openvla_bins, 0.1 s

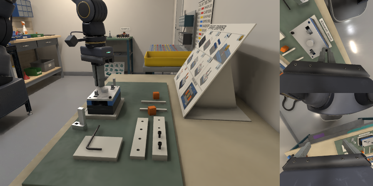R -373 -123 181, 1 93 36, 31 -34 89, 110. L -136 -35 606, 1 93 36, -78 -22 59, 7. Base. Camera 266, -1 -93 -36

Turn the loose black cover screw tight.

128 128 128 128 128 128 255 128 128 128 128 169 144 0 128 128 128
